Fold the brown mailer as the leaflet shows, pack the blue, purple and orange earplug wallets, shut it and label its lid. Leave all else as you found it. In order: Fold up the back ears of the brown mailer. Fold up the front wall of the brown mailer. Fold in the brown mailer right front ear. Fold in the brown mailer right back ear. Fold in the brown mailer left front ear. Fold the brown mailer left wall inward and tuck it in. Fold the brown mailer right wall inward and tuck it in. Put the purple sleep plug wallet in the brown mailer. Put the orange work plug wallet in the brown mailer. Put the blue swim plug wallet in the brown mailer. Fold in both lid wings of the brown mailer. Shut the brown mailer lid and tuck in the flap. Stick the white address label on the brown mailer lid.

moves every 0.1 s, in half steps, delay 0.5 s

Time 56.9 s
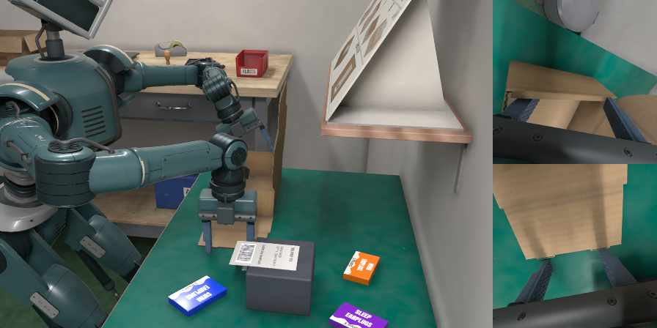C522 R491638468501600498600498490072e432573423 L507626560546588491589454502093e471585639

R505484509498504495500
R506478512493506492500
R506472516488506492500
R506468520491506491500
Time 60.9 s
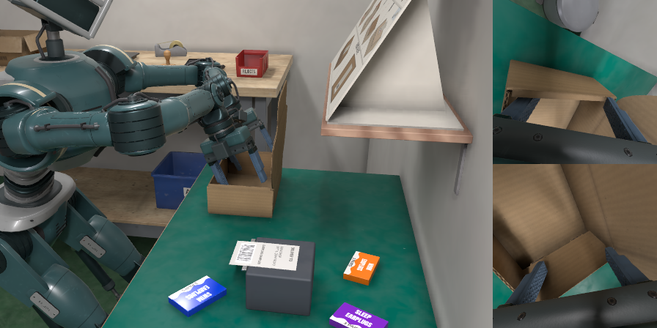C522 R500622513538591486586459468090e455564450 L507626560546588491589454502093e471585639

R501522483496488500500
R502524486495484502500
R502524486494482504500
R502528486494480504500
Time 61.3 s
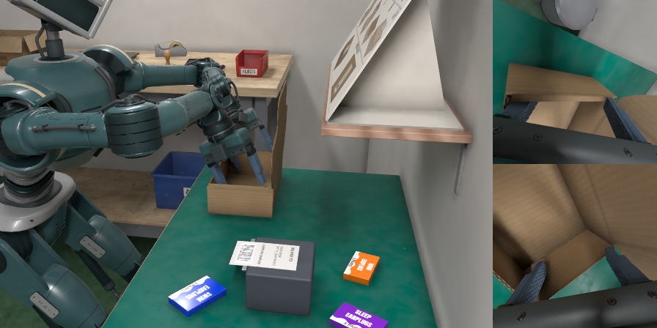C522 R499623511538591485584459464090e454564449 L507626561547588489588453499093e470586641

R502532486494482504500
R502536487495488506500
R501540489
R499546488
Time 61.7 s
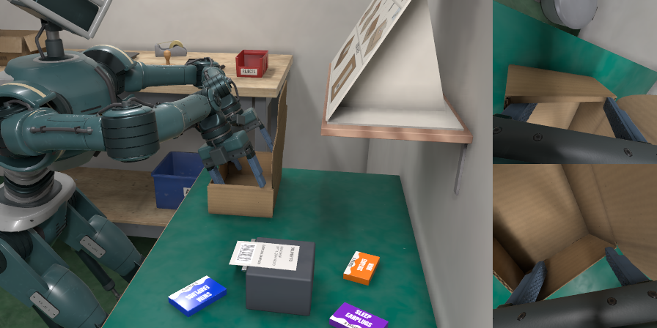C522 R499624510540591488585458469090e453565446 L507626561546588488588453498093e469586641

R499548488
R499548488497494512500
hold
hold
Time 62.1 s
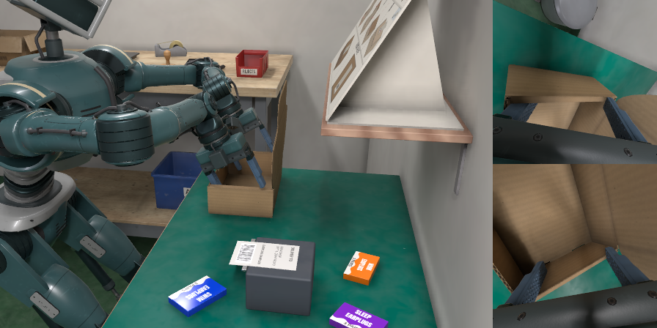C522 R499625510543590492587456478090e452566444 L507626561546588488588453498093e469586641

hold
R504516502499508515500 L500514500514490518500e520488467
R507482512499518515500 L501482489521482517500e536466442
R504438502498510514500 L500442491515488516500
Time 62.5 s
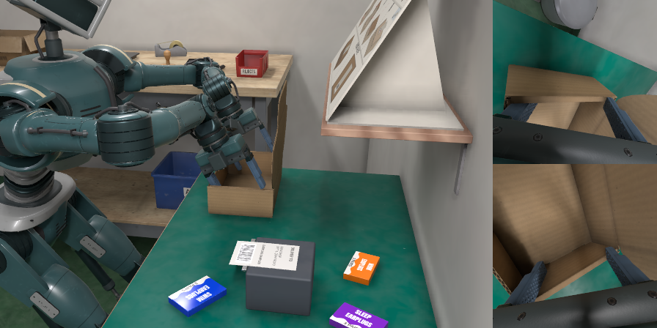C522 R499626510545589491586454479091e452566444 L507626561546588488588453498093e469586641

R489402477495492511500 L497410507504498511500
R478422434489476508500e453456445 L491428547500506513500
R479466395484466510480 L491468584502512519460
R492492377482464509500 L491490602501516521500
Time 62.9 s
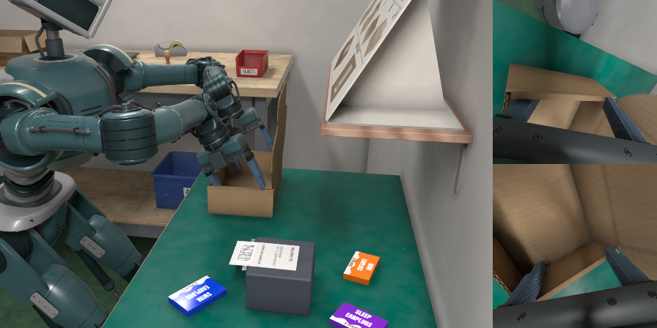C522 R499626510542590488586456474090e453566446 L507626560544590496590456500090e471585639

R508502375482466509500 L491496602502518519500
R527506378482466509500 L495498590501514516500
R542508380482466509500 L497500572502510514500
R552506385482466509500 L498502541501506507500
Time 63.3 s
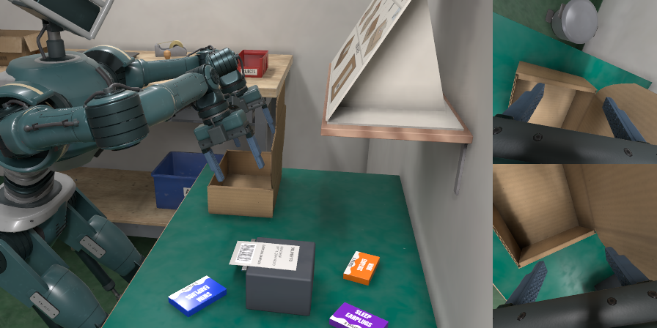C522 R497610501537592486591461485090e449558443 L506611566536593500593465498090e473576637

R560504389482468509500e482502487
R562504388482468509500
R560504387483468507500
R558508388483468507500
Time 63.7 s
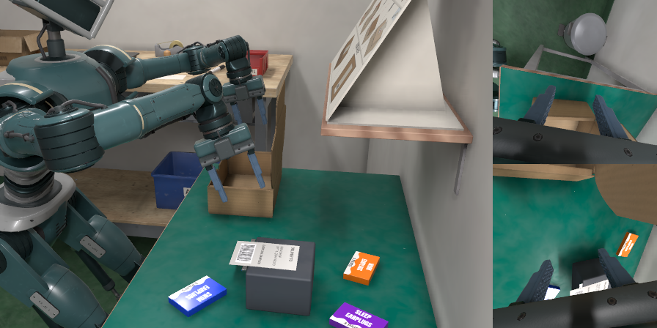C522 R500610474535592484594467513070e435560427 L505610587523597497597477487054e461576653

R554512391483468507500
R550518404486470507500
R543520423488476506500
R525514457492486503500
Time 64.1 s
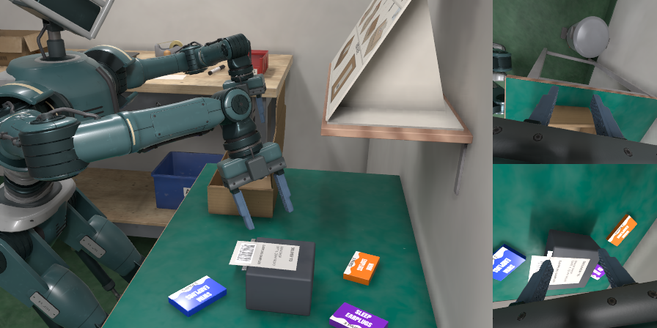C522 R512611449532593480589478539070e430562423 L505610590521598496597479485050e458577656

R510504487
hold
hold
hold
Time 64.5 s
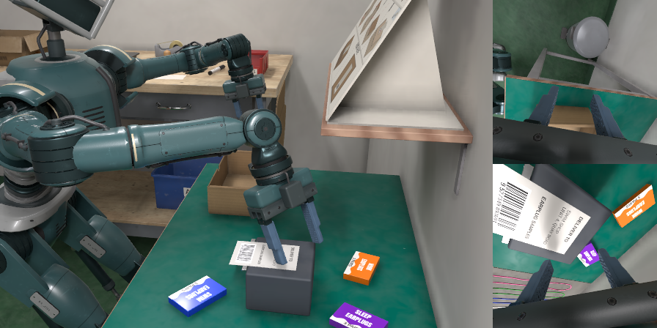C522 R523614427531592478579488560070e432565424 L505610590521598497597479485050e458577656

hold
R499500502 L497500501
R497500501 L496498503
hold
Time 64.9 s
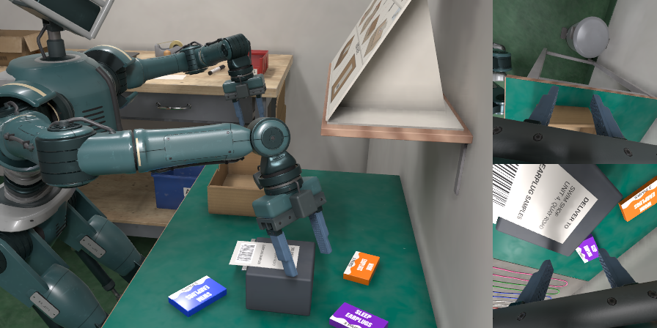C522 R525615423531592477577490563070e434566425 L505610590521598497597479485050e458577656

hold
hold
R496500498 L501500498502502501500 B500500501
R491500496 L500500496 B501499503
R482500491500502500500 L497502492500502500500 B503498507
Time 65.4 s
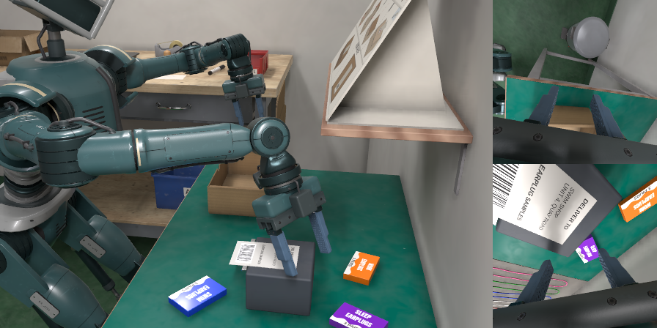C522 R525615423531592477577490563070e434566425 L504610591521598497597479485050e458577656

R474502485500504500500 L497502488500504500500 B505497510
R466500479500506500500 L499500484500506500500 B506497513
R458500476500508500500 L498500481500506500500 B507497516
R453500473500508500500 L496500480500508500500 B508496519
R449500471500508500500 L497500479500508500500 B509495521
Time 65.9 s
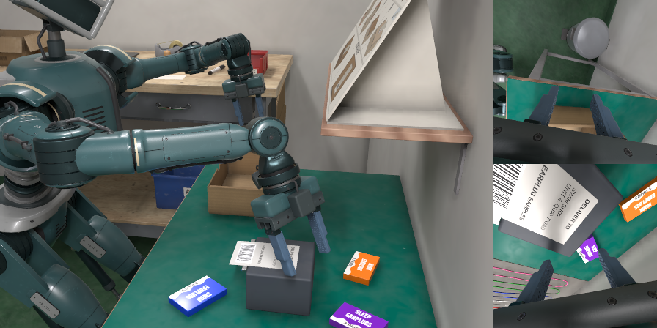C522 R525614423531592477577490563070e433566424 L504609591520598497597480484050e458576656

R446500470500508500500 L497500474500508500500 B510495521
R446500470499508502500 L497500474500510500500 B510495521
R447500472499510502500 L496502476500510500500 B510496521
R447500472500510500500 L495500478498508499500 B509496521
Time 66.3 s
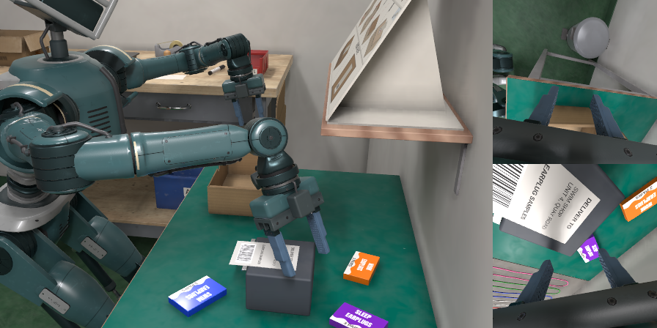C522 R524614423532592477577490563070e434566420 L504610590520598497597479485050e458577655

R451500472500508500500 L496500480498508499500 B508496520
R457500475500506500500 L496500480500506500500e509492491 B508496518
R463500480500506500500 L497500483500506500500 B507496515
R470500484 L499500488500506500500 B505497512
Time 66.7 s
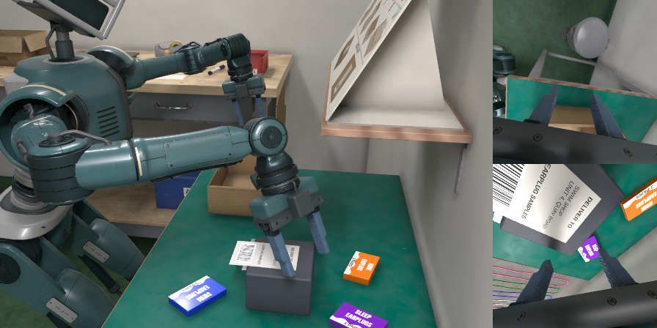C522 R524614422532592476577490563070e435568414 L504610590520598497597480484050e457577654

R477500487500504500500 L498500490 B504498509
R486500491 L499500493 B502499505
hold
R498500499
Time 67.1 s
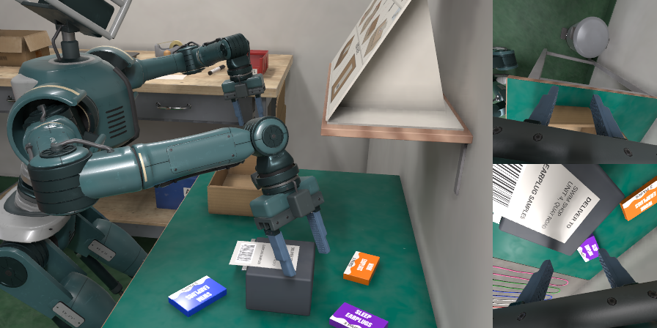C522 R525614423532592476577490563070e437570410 L504610590521598497597479485050e456576655

hold
hold
R504504497
R519520487499492502500
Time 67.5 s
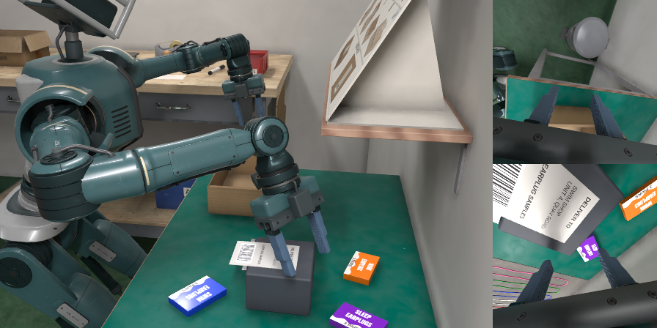C522 R525615423532592476577490563070e438571409 L504610590521598497597479485050e456576655

R537542478501486503500
R545556479501484507500
R545558484502484510500
R551550487504484515500
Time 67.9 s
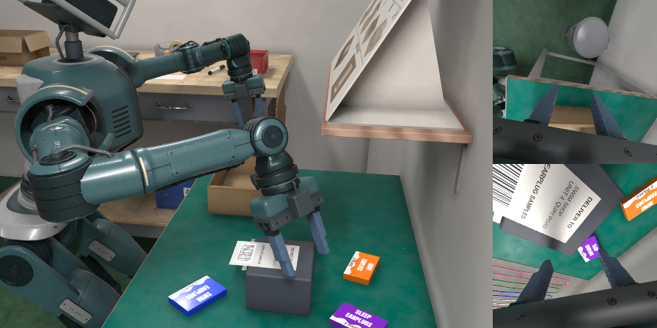C522 R524615423532592476577490563070e437571409 L504610590521598497597479485050e456576655

R553540486504484520500
R551522487504486520500
R541504488506490516500
R523498493505494509500
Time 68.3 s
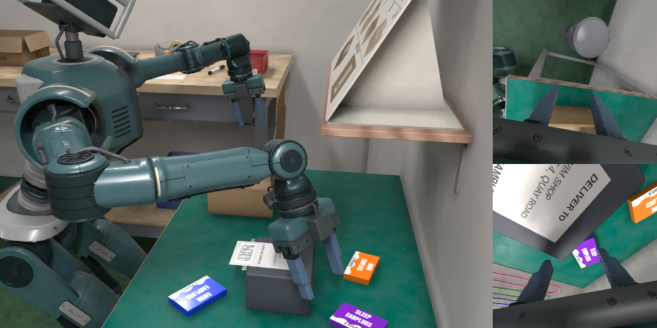C522 R532624419530593480571492570070e442572410 L504610590521598497597479485050e456576655

R508498497
hold
hold
hold
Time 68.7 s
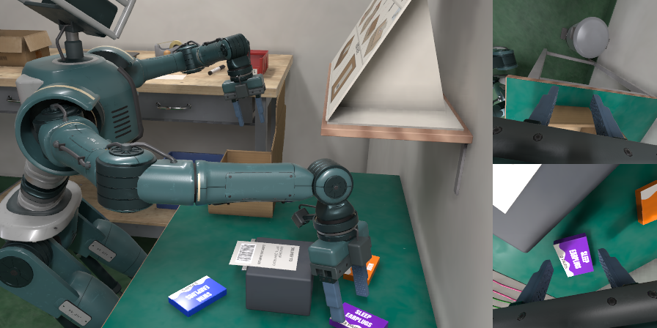C522 R543631415519597486563499578070e456573418 L504610590521598497597479485050e456576655

hold
hold
R501500498
hold
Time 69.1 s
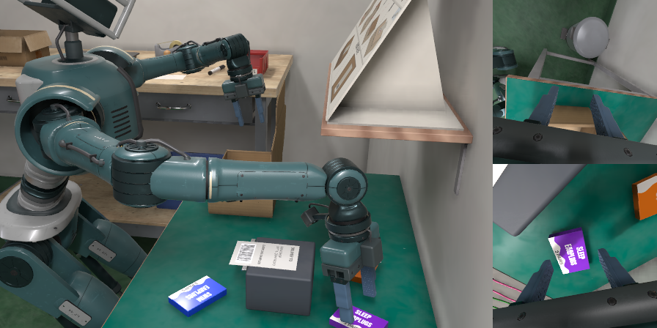C522 R545630415516598488562500579070e461573422 L504610590521598497597479485050e456576655

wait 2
R495518497
R492534494497502501500
R496534494
R502524496500500500497
R503512499
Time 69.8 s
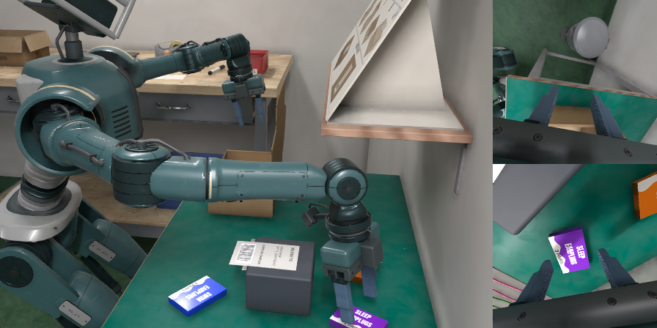C522 R545630414517598488562500579070e461573422 L504610590521598497597479485050e456576655

R500504500500500500497
R500500500
R500500500500500500497
hold
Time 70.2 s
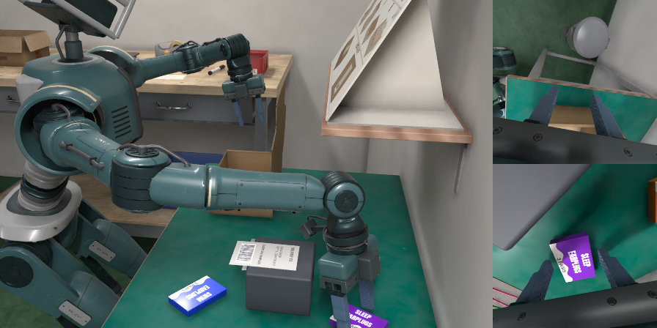C522 R544636413516598486562501578070e461575422 L504610590521598497597479485050e456576655

R500500500500500500497
hold
R500500500500500500497
hold
